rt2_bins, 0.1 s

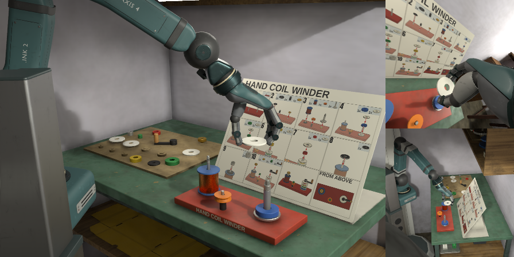R 174 -472 185, 1 -1 -100, 20 -98 1, 51, tips 14 13 124, 24 78 125, 7 80 125. Base. Camera -767 -462 495, 95 13 -29, 13 -99 -4

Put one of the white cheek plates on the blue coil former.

0 116 122 129 129 128 121 160 128 128 128 128 128 128 128 128 128 128 128 128
